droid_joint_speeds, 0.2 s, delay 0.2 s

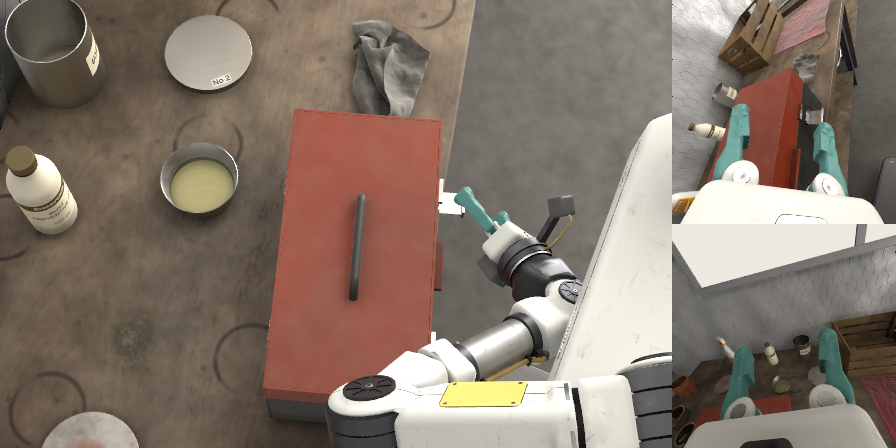R joints 38 0 4 143 -58 -64 -151, 455 -264 568, 96 28 -7, 28 -96 3, 72. L joints 26 103 38 134 -30 -76 53, 292 -85 233, 69 -61 -39, -61 -20 -77, 72. Torso joints 993. Camera 267 467 1445, 14 -35 -93, -92 -40 1

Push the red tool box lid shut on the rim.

done
